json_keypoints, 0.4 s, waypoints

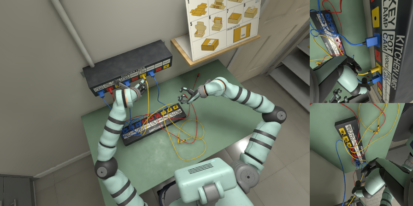R 600 -148 1092, 77 62 -10, -47 46 -75, 13, tips 14 21 90, 15 57 92, 5 37 62. L 698 -4 1162, 57 -81 -8, 1 -9 100, 13, tips 14 -21 91, 14 -58 91, 5 -37 62. Base. Camera 255 128 1806, 43 -17 -88, -43 -90 -3
{"right": {"points": [506.8, -222.6, 1104.2, 607.6, -155.4, 1104.0, 591.9, -140.1, 1079.2], "thumb": [14.4, 21.4, 90.4], "index": [14.5, 57.3, 91.5], "middle": [5.2, 37.0, 62.1]}, "left": {"points": [629.0, 93.7, 1171.8, 698.1, -5.5, 1178.9, 697.8, -2.5, 1145.6], "thumb": [14.0, -21.3, 90.5], "index": [14.1, -57.7, 91.5], "middle": [5.5, -37.0, 62.2]}, "base": [0.0, 0.0, 0.000]}

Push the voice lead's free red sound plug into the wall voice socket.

{"right": {"points": [530.6, -303.8, 1068.7, 619.4, -223.2, 1085.8, 616.2, -219.5, 1053.0], "thumb": [14.5, 21.6, 90.4], "index": [14.5, 58.0, 91.5], "middle": [5.2, 37.0, 62.2]}, "left": {"points": [563.2, 130.2, 1211.6, 639.2, 36.0, 1213.4, 633.0, 36.1, 1181.0], "thumb": [14.1, -21.4, 90.4], "index": [14.1, -57.0, 91.5], "middle": [5.5, -37.0, 62.3]}, "base": [0.1, -0.1, 0.000]}
